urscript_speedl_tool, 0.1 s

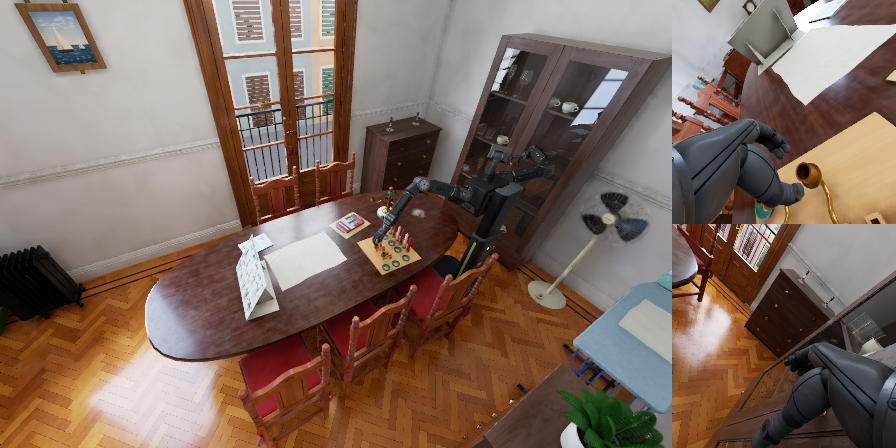R 1538 1154 2126, 0 100 0, -52 0 85, 81, tips 13 -10 103, 18 89 104, 3 90 105, -11 90 102, -24 88 86. L 329 1367 1383, 5 100 2, 79 -5 60, 40, tips 12 -13 104, 20 -66 105, 5 -66 105, -8 -34 55, -18 -32 50. Base. Camera 1497, 2 66 75, 100 -3 0

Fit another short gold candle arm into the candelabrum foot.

speedl(in_tool([0.000, 0.000, 0.000, 0.00, 0.00, 0.00]), a=5) # right
rq_move(0) # right
set_thumb([0.000, 0.000, 0.000]) # right
set_index([0.000, 0.000, 0.000]) # right
set_middle([0.000, 0.000, 0.000]) # right
set_ring([0.000, 0.000, 0.000]) # right
set_little([0.000, 0.000, 0.000]) # right
speedl(in_tool([0.002, -0.002, 0.042, 0.00, 0.00, 0.00]), a=5) # left
rq_move(129) # left
set_thumb([0.000, 0.000, 0.000]) # left
set_index([0.000, 0.000, 0.000]) # left
set_middle([0.000, 0.000, 0.000]) # left
set_ring([0.000, 0.000, 0.000]) # left
set_little([0.000, 0.000, 0.000]) # left
set_base([0.000, 0.000, 0.00])
